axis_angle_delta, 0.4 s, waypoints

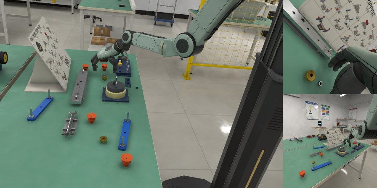R 628 -347 849, 6 -35 -93, 100 7 4, 89, tips 20 3 149, 31 111 150, 8 111 150, -13 48 79. Base. Camera 316 927 1432, 6 -87 -48, -98 -13 11

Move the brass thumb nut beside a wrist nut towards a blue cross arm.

position: -1.0 1.6 1.0; rotation: 0.76 -0.05 -0.65 22.3; gripper: 5.7; thumb: 0.0 1.7 0.0; index: 0.0 -1.7 0.0; middle: 0.0 -1.8 0.0; ring: 0.0 0.0 0.0
